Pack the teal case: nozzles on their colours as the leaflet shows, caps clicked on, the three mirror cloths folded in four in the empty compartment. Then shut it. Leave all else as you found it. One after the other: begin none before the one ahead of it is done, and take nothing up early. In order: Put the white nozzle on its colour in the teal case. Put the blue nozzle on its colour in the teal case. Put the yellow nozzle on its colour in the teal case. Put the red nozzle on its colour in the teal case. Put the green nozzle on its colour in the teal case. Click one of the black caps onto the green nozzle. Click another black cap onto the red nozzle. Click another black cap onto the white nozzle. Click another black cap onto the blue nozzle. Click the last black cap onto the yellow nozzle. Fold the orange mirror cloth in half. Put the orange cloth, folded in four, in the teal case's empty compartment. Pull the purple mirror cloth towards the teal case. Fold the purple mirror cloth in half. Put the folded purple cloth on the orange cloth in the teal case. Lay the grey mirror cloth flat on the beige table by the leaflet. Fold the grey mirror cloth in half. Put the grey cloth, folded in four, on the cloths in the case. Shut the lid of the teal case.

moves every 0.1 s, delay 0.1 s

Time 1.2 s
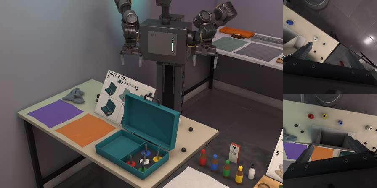C528 R479727774500600500594500465110e464636839 L589715736500600500594500465110e626646786

hold
R500498500 L500498500
R500495500e500495500 L500494500e500495500
R500489500e500489500 L500489500e500489500
R500484501e500484499 L500485501e501484500
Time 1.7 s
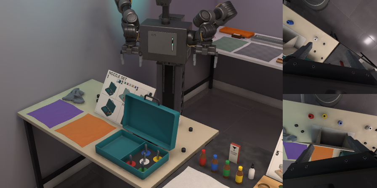C528 R479724774500600500594500465110e464633839 L589712736500600500594500465110e626644786

R500480501e500480500 L500480501e500480500
R500476500e500478501 L500475500e499477501
R500474500e501477502 L499473500e497476501
R500476500e501477501 L499476500e499477501
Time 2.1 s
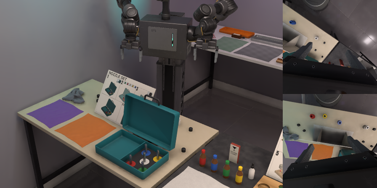C528 R479716774500600500594500465110e464627839 L589704736500600500594500465110e626637786

R500477501e500478500 L500478501e500478500
R500478500e500478500 L501478500e500478500
R500478500e500479500 L500478500e500478500
R500479500e500479500 L500478500e500479500
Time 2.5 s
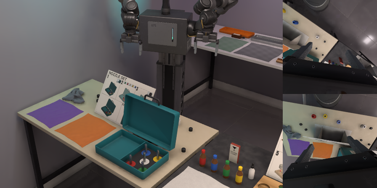C528 R479706774500600500594500465110e465617840 L589694736500600500594500465110e625627786

R499480500e500479500 L500479501e500479500
R499479501e500479500 L500479501e500479500
R500480501e500479500 L500480500e500480500
R500479500e500479500 L500479500e500479500
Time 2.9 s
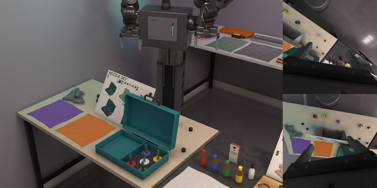C528 R479697774500600500594500465110e465608840 L589684736500600500594500465110e625618787

R500479500e500479500 L500479500e500479500
R500479500e500479500 L500479500e500479500
R500479500e500479500 L500479500e500479500
R500479500e500479500 L500479500e500479500
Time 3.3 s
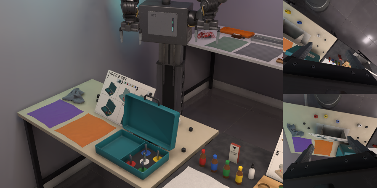C528 R479688774500600500594500465110e465599840 L589675736500600500594500465110e625609786

R500479501e500479500 L500479500e500479500
R500480501e499479500 L500480501e501480499
R500479500e499479500 L500480501e501480499
R500480500e500480499 L500480500e500480500
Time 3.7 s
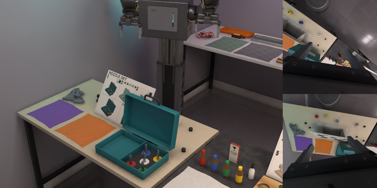C528 R479678774500600500594500465110e465588840 L589666736500600500594500465110e626598786

R500482500e500480499 L499482500e501480499
R500487500e499483497 L499487500e503484498
R500493500e499490498 L500492500e502490499
hold
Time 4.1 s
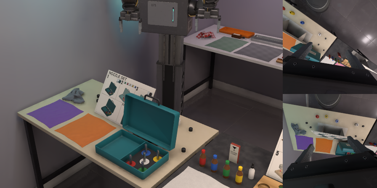C528 R479672774500600500594500465110e465582839 L588660736500600500594500465110e626592786

hold
hold
hold
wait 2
L502499500499501501500
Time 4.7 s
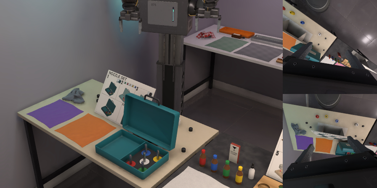C528 R479672774500600500594500465110e464581839 L589660736500600500594500465110e626591786

L506498498498503501500
R500499500 L510496497498504502500
L513495497497506503500e513498509
L515494496495508504500e517497513
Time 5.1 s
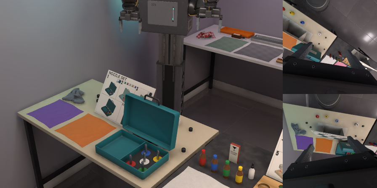C528 R479672774500600500594500465110e464581839 L591659735498600498592501461110e629591787

L518494496494509504500e522498515
L521494496493510505500e525500516
L523494495492512506500e528502519
L524494495491514506500e530504521
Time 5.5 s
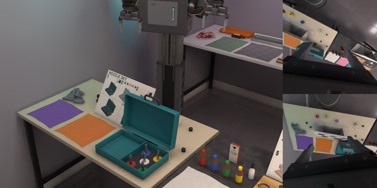C528 R479672774500600500594500465110e464581839 L599656733489599490585504447110e642591795

L524495496490516506500e533507523
L523497497488518507500e535511524
L522498498486519508500e537515526
L519500498485520508500e537519526
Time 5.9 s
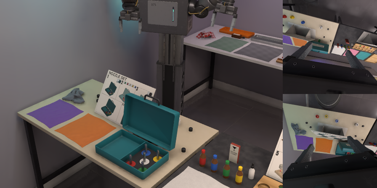C528 R479672774500600500594500465110e464581839 L609655731475594479569502427110e657595805

L516501499483521508500e537524525
L511503499481522508500e537529523
L504504499479523509500e535534521
L497505499476525509500e533539518
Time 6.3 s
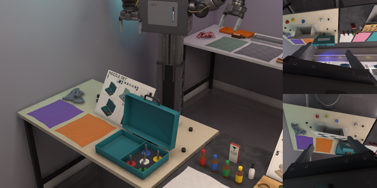C528 R479672774500600500594500465110e464581839 L615655730457585468546490412110e669604812

L489504500474525510500e530544514
L481501500471525510500e527548510
L472497502469525511500e522552504
L464492504466524511500e516552498
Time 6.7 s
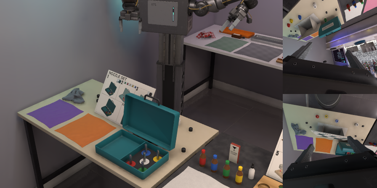C528 R479672774500600500594500465110e464581839 L610657730429558461512455412110e684627818

L457487506464524512500e511554491
L451482509462522513500e504552484
L448481511462520514500e499549478
L447482511464517514500e492549471
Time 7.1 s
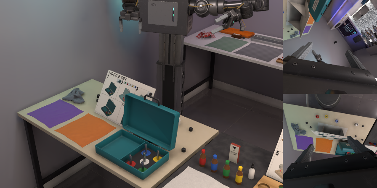C528 R479672774500600500594500465110e464581839 L591651734408522467500416446110e686649812

L447493508469514512500e485547463
L446511500477511507500e478539459
L444532492485509501500e473530457
L444554488493507494500e468524456
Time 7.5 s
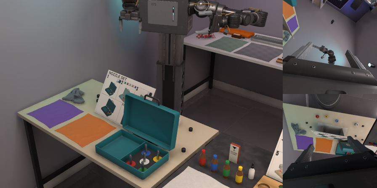C528 R479672774500600500594500465110e464581839 L568651736401497483506402483110e677667795

L445570489498507487500e465519458
L446580494500509482500e462513459
L451581501499510479500e460506461
L456581508497511477500e459501464
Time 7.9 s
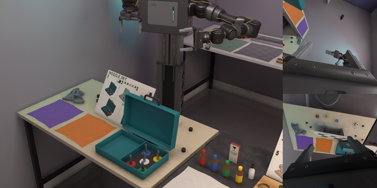C528 R479672774500600500594500465110e464581839 L547676734401511494490401488110e664672781

L463577512496513476500e458496467
L472572514494514475500e457490469
L481567514492514475500e458484472
L491561512491515475500e458481475
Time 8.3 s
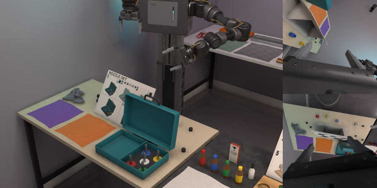C528 R479672774500600500594500465110e464581839 L529713739413548512452412504110e641669765

L500555509490515475500e460480480
L509547504490515475500e460478483
L516538499490514477500e464478486
L521532495489514477500e464475489
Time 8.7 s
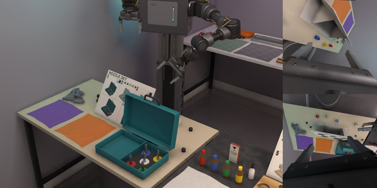C528 R479672774500600500594500465110e464581839 L529733742435574519431433527110e628663759

L525525491489513478500e467475491
L527517486490511479500e470477493
L527511485491510481500e471480496
L526506484492509483500e476481497
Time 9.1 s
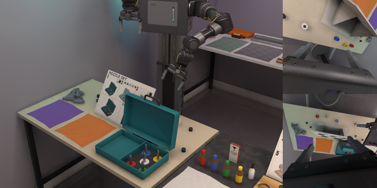C528 R479672774500600500594500465110e464581839 L539745738465592515422462550110e614653755

L525501483492508484500e478481499
L523498484493507486500e482483500
L520497486494505488500e484487500
L516495488496504491500
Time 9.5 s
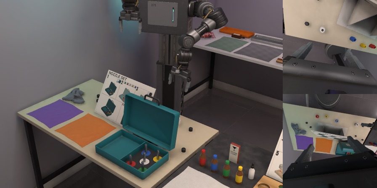C528 R479672774500600500594500465110e465581839 L550746731488599506423487563110e605646755

L512496491497504493500
L509497494497502495500
L504498497498501497500
hold
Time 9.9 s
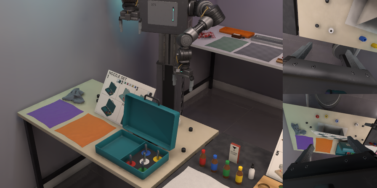C528 R479672774500600500594500465110e464581839 L556744726499600500426499567110e601642755

L500500500
hold
hold
L499508500500500500460
L497516499500500500460e499517498
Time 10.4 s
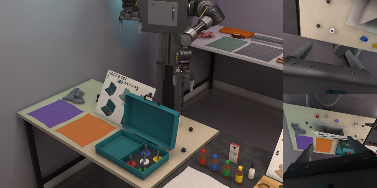C528 R479672774500600500594500465110e464581839 L556744726500600500426500567110e600642755

L496524498500500500460e496525497
L495530497500500500460e494529497
Re501499499 L494534497500500500463e491532498
L495537498
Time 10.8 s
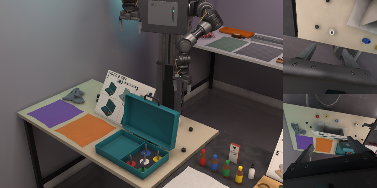C528 R479672774500600500594500465110e464581839 L554754725500600500426500567079e598652754

L494537498
L494537498
L493537498
L494536497
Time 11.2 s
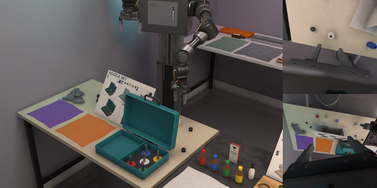C528 R479672774500600500594500465110e465581839 L552770724500600500426500567056e592665755

L495532498
L495527498500500501500
L497521498
L498515499e494517505
